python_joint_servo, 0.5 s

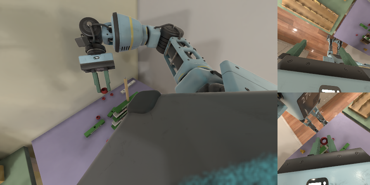R joints 135 62 -97 104 -34 95 -86, 384 -238 317, -49 52 -70, 72 69 0, 24. L joints 23 140 34 89 143 -108 26, 372 344 547, 0 0 -100, 0 -100 0, 110. Torso joints 402. Base. Head -63 45. Camera 153 -72 549, 32 -63 -71, -89 -46 0
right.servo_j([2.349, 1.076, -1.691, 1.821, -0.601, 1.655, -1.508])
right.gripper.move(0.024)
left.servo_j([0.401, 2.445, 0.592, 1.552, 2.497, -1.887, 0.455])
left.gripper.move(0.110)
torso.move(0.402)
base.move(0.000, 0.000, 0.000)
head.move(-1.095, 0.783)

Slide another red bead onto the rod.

right.servo_j([2.420, 1.328, -1.636, 1.895, -0.564, 1.751, -1.389])
right.gripper.move(0.012)
left.servo_j([0.403, 2.446, 0.593, 1.549, 2.498, -1.890, 0.454])
